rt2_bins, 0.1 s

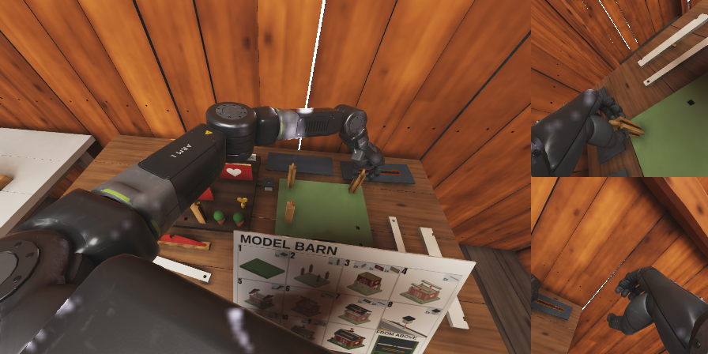R 409 -371 1290, 49 9 -86, 85 15 50, 40, tips 15 20 124, 21 74 125, 4 74 125, -12 75 122, -27 77 109. L 559 -101 910, -1 2 -100, -28 96 3, 16, tips 14 -33 125, 22 -65 124, 3 -65 124, -10 -40 66, -21 -39 59. Base. Head 22 51. Camera 67 26 1427, 57 24 -79, 38 -93 -1

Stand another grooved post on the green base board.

0 128 128 128 128 128 128 149 128 128 128 128 128 128 128 128 128 128 128 128 128 128 128 128 128 128 128 128 128 206 128 128 128 128 127 128 128 128 128 128 128 128 128 128 128 128 128 128 128 128
